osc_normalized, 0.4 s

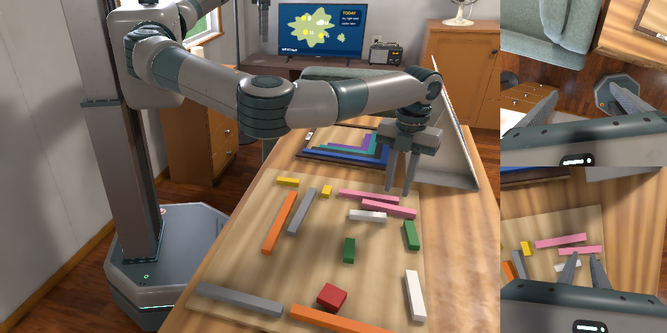R 671 -493 85, 0 0 -100, 76 -65 0, 30. L 433 360 293, 0 0 -100, 0 -100 0, 128. Base. Camera 276 -1203 595, 5 86 -51, 100 -7 -3

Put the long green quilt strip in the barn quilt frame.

[0.021, -0.382, -0.034, 0.007, 0.003, 0.423, 0.53, 0.000, -0.002, 0.001, 0.000, 0.000, 0.000, -1.00, 0.000, 0.000, 0.000]
